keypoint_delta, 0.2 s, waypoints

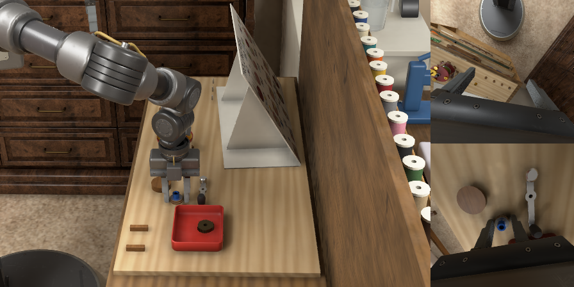R -99 1024 1331, 0 100 0, 100 0 -1, 35. L -334 763 1767, 0 100 0, -22 0 98, 110. Base. Camera 1912, -1 55 83, 100 1 0

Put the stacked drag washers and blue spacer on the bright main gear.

R499501500501500500501500500 L500500500 B500500500
